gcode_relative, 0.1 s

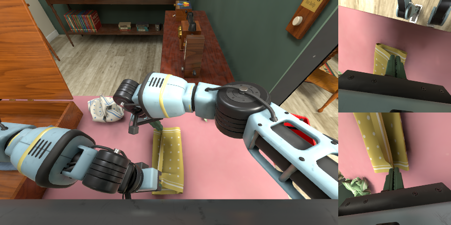R 489 41 46, -1 -41 -91, 0 91 -41, 2. L 266 39 47, 0 -43 -90, 0 90 -43, 2. Base. Head 0 52. Camera 184 0 537, 62 0 -79, 0 -100 0

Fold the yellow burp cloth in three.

T1 G91 G1 X-0.1 Y1.8 Z-5.1 A0.0 B0.0 C0.0 S1.3
T2 G91 G1 X-0.4 Y2.2 Z-6.1 A0.0 B0.0 C0.0 S0.0
